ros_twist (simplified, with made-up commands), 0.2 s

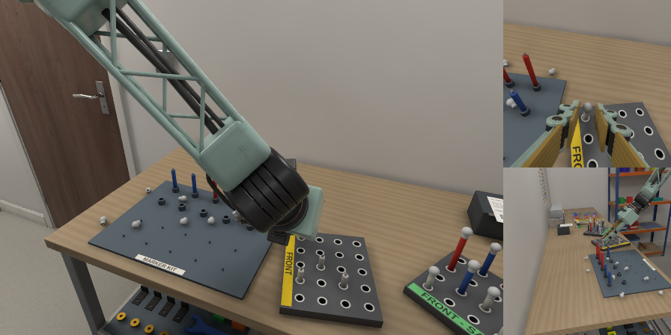R 938 -204 86, 49 53 -70, 74 -68 0, 28. Base. Camera 639 -701 547, 30 82 -48, 94 -33 1

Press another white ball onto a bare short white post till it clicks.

twist: {linear: {x: 0.002, y: 0.056, z: 0.111}, angular: {x: -0.43, y: 0.22, z: 0.17}}
gripper: {position: 0.028}
cmd_vel: {linear: {x: 0.000, y: 0.000}, angular: {z: 0.00}}
